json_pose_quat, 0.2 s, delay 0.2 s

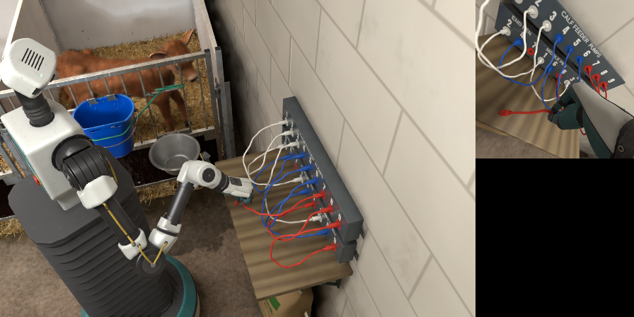R 399 -376 151, 5 -10 -99, 89 -46 9, 0, tips 15 40 125, 17 50 125, 6 45 62, -10 43 56, -22 42 51. Base. Camera -142 -1088 1350, 40 54 -74, 76 -64 -5
{"arm": {"position": [0.399, -0.376, 0.151], "rotation": [0.055, 0.853, 0.519, -0.007], "gripper": 0.000, "thumb": [0.015, 0.040, 0.125], "index": [0.017, 0.050, 0.125], "middle": [0.006, 0.045, 0.062], "ring": [-0.010, 0.043, 0.056], "little": [-0.022, 0.042, 0.051]}, "base": [0.000, 0.000, 0.000]}

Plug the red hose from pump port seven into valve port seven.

{"arm": {"position": [0.413, -0.370, 0.112], "rotation": [0.031, 0.857, 0.514, 0.025], "thumb": [0.016, 0.055, 0.120], "index": [0.019, 0.038, 0.120], "middle": [0.006, 0.045, 0.063], "ring": [-0.011, 0.042, 0.056], "little": [-0.021, 0.042, 0.051]}}
